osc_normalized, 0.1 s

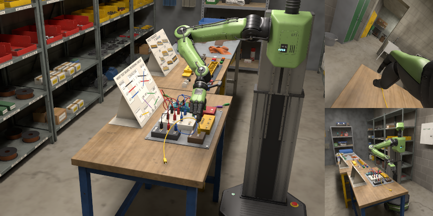R 430 -346 975, 29 2 -96, 96 -3 29, 13, tips 15 27 124, 15 67 125, 7 43 74, -10 40 66. Base. Camera 1924 -105 1676, -89 -24 -40, -27 96 1

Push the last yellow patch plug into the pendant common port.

[0.000, -0.004, -0.001, 0.019, 0.006, -0.041, 0.73, 0.000, 0.000, 0.000, 0.000, 0.000, 0.000, 0.000, 0.000, 0.000, 0.000, 0.000, 0.000, 0.000, 0.000, 0.000]
